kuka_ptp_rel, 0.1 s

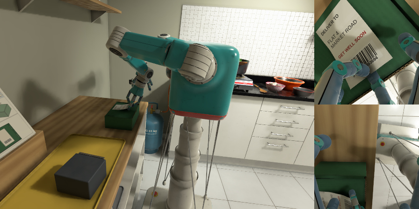R joints 83 67 -85 129 -91 75 117, 350 -225 972, 0 0 -100, -79 61 0, 126, tips 0 -64 121, 84 0 118, 0 84 118, -70 0 119. L joints 104 7 -103 98 -104 67 34, 365 -55 905, 35 5 -94, 11 -99 -1, 106, tips 0 60 123, 4 0 117, 0 -59 123, -8 0 124. Torso joints 485. Base. Camera 59 871 1303, 15 -92 -37, -98 -19 7

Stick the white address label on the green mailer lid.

L: GRIP(106.1)
L: SET_index({index_x 5.2, index_y 0.0, index_z 1.8})
